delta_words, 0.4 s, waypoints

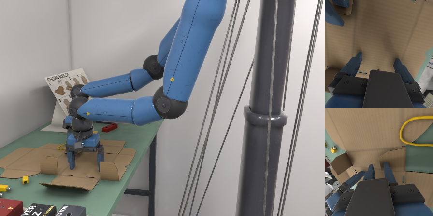R -338 444 1074, -6 91 -42, 14 42 90, 30. L -255 462 967, 2 99 16, 99 0 -11, 94. Base. Camera 478, 1 24 97, 100 -3 0

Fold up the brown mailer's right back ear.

R left 1 up 2 away 9 tipaway 2 tipleft 1 open 1 L down 14 tipaway 0
